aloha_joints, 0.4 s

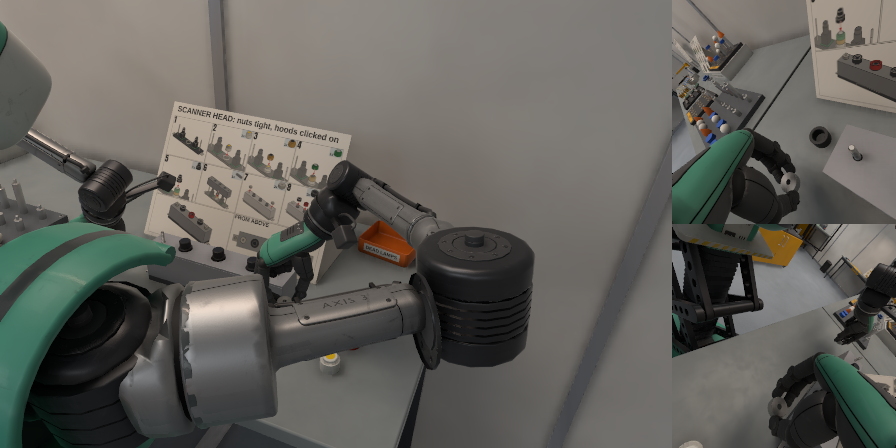R joints 109 59 -108 102 130 -72 -81, 432 -176 92, 0 -2 -100, -40 92 -2, 16, tips 14 29 124, 25 61 126, 6 60 125, -10 43 56, -22 42 51. L joints 125 35 -129 122 75 -89 145, 442 183 58, -1 -1 -100, -47 -88 1, 16, tips 15 -30 124, 24 -62 126, 6 -59 125, -10 -43 56, -22 -42 51. Torso joints 223. Base. Camera -136 -461 598, 82 29 -50, 37 -93 5
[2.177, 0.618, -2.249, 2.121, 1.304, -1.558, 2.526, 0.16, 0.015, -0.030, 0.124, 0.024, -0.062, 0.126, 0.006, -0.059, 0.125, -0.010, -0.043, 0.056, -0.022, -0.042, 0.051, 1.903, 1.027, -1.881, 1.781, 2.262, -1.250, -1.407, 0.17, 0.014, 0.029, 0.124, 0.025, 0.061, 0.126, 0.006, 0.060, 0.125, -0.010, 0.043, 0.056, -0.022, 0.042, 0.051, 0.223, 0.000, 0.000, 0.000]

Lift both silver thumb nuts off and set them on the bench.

[1.982, 0.718, -2.199, 2.160, 1.055, -1.571, 2.462, 0.01, 0.018, -0.050, 0.117, 0.021, -0.049, 0.122, 0.005, -0.052, 0.122, -0.010, -0.044, 0.055, -0.021, -0.042, 0.051, 1.825, 1.222, -1.987, 1.972, 2.082, -0.897, -1.127, 0.01, 0.018, 0.050, 0.117, 0.022, 0.046, 0.120, 0.006, 0.053, 0.122, -0.011, 0.043, 0.056, -0.021, 0.041, 0.051, 0.224, 0.000, 0.000, 0.000]
